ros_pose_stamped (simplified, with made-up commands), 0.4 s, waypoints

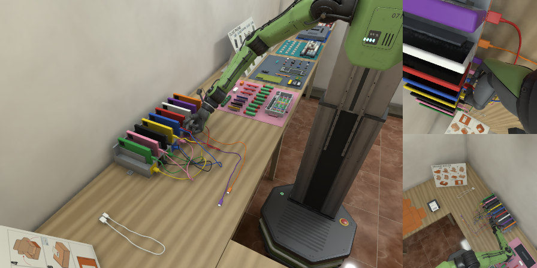R 369 -581 90, 97 -25 -1, -1 1 -100, 2, tips 18 35 106, 18 58 107, 7 45 62, -10 43 56. Base. Camera 1050 6 789, -63 -45 -63, -56 83 -2
pose: {position: {x: 0.3685, y: -0.5807, z: 0.0903}, orientation: {x: -0.435, y: 0.563, z: -0.555, w: 0.431}}
gripper: {position: 0.0017}
thumb: {thumb_x: 0.0183, thumb_y: 0.0349, thumb_z: 0.1061}
index: {index_x: 0.0184, index_y: 0.0579, index_z: 0.1071}
middle: {middle_x: 0.0066, middle_y: 0.0454, middle_z: 0.0622}
ring: {ring_x: -0.0100, ring_y: 0.0430, ring_z: 0.0556}
base: {forward: 0.0000, left: 0.0000, turn_left: 0.000}

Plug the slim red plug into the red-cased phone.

pose: {position: {x: 0.3708, y: -0.5809, z: 0.0902}, orientation: {x: -0.434, y: 0.563, z: -0.557, w: 0.430}}
gripper: {position: 0.0000}
thumb: {thumb_x: 0.0183, thumb_y: 0.0399, thumb_z: 0.1041}
index: {index_x: 0.0194, index_y: 0.0529, index_z: 0.1041}
middle: {middle_x: 0.0067, middle_y: 0.0454, middle_z: 0.0623}
ring: {ring_x: -0.0101, ring_y: 0.0430, ring_z: 0.0556}
